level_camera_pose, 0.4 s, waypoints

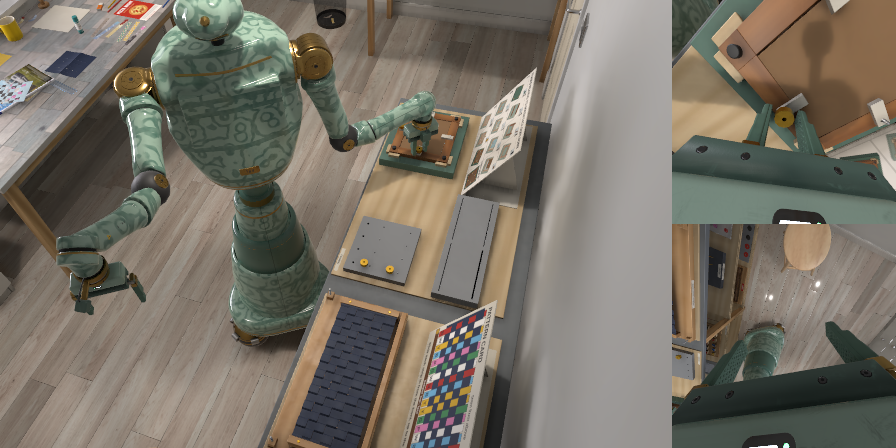R -576 1108 660, 1 100 1, -97 1 -24, 110. L 214 1428 1442, 0 100 0, 93 0 37, 33. Base. Camera 1510, -5 79 62, 100 6 0
R356777415501600501403501476110 L553857611500600500593500537033 B500500500

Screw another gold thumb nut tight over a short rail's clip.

L554857610500600501580500560011
